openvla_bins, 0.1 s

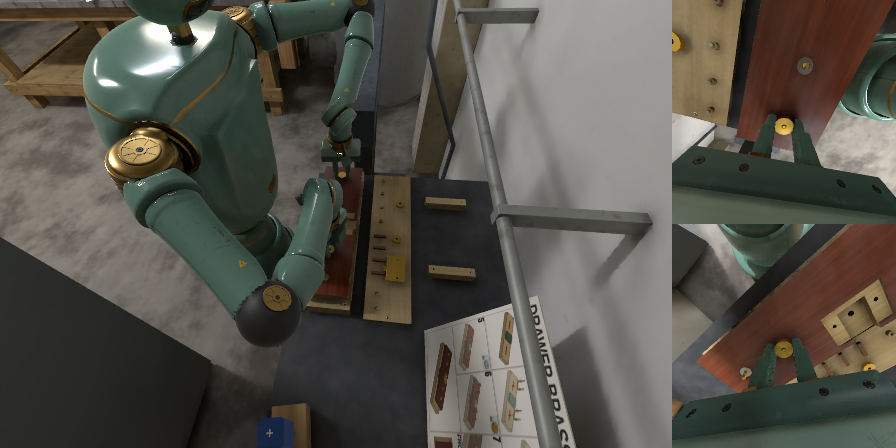R -16 64 837, 6 58 81, 54 -71 46, 24. L 19 -156 990, 6 57 82, -100 -1 8, 23. Base. Camera 811, -6 -57 -82

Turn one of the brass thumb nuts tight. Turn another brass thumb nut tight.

128 128 128 125 112 106 90 127 128 128 125 112 106 77 128 128 128
